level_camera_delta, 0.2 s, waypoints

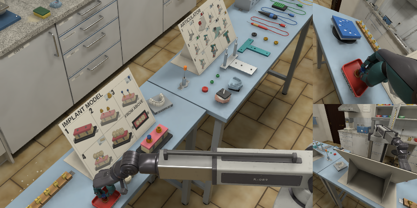R -210 1303 782, 0 100 0, -100 0 9, 7, tips 15 39 121, 24 66 123, 6 55 121, -8 29 71, -16 30 62. Base. Camera 2227, -1 71 70, 100 1 0

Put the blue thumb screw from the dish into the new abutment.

R500497500500500500493t501510496i499493499m500497499r500499496l500500498 B500500500
